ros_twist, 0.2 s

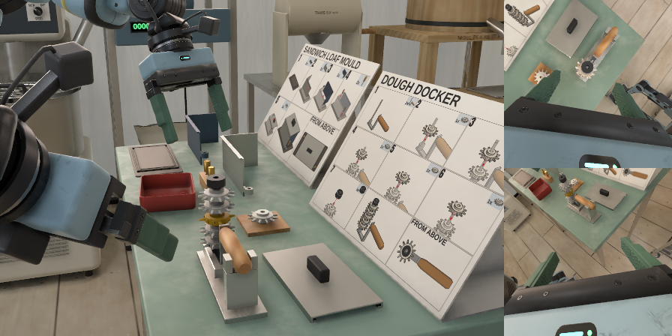R 467 -85 235, 26 71 -65, 92 -38 -4, 110. L 515 313 217, 30 -35 -89, -76 -65 0, 93. Camera 589 -498 434, 1 94 -33, 100 -1 -1

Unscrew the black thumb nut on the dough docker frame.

right_twist: {linear: {x: 0.000, y: 0.000, z: 0.000}, angular: {x: 0.00, y: 0.00, z: 0.00}}
right_gripper: {position: 0.110}
left_twist: {linear: {x: 0.082, y: -0.093, z: -0.034}, angular: {x: 0.10, y: 0.12, z: 0.00}}
left_gripper: {position: 0.090}
